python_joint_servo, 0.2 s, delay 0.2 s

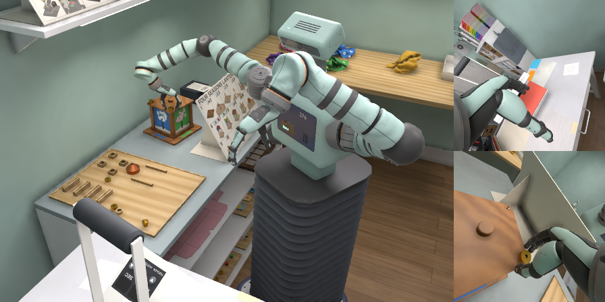R joints 75 103 -105 69 -101 127 -39, 240 -628 171, 1 1 -100, -83 56 0, 35, tips 13 16 105, 20 63 105, 6 63 106. L joints 114 80 -65 97 131 -113 82, 471 259 512, 0 0 -100, -100 0 0, 81, tips 13 10 103, 18 -89 104, 3 -90 105. Torso joints 308. Base. Camera 952 886 1036, -46 -69 -55, -83 55 0
right.servo_j([1.308, 1.799, -1.832, 1.205, -1.761, 2.223, -0.684])
right.gripper.move(0.035)
right.move_thumb(0.013, 0.016, 0.105)
right.move_index(0.020, 0.063, 0.105)
right.move_middle(0.006, 0.063, 0.106)
left.servo_j([1.988, 1.392, -1.136, 1.690, 2.284, -1.974, 1.424])
left.gripper.move(0.081)
left.move_thumb(0.013, 0.010, 0.103)
left.move_index(0.018, -0.089, 0.104)
left.move_middle(0.003, -0.090, 0.105)
torso.move(0.308)
base.move(0.000, 0.000, 0.000)

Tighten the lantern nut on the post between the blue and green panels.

right.servo_j([1.375, 1.908, -1.795, 1.629, -2.233, 2.092, -1.115])
right.gripper.move(0.036)
right.move_thumb(0.013, 0.015, 0.105)
right.move_middle(0.006, 0.063, 0.105)
left.servo_j([1.989, 1.392, -1.136, 1.691, 2.285, -1.974, 1.425])
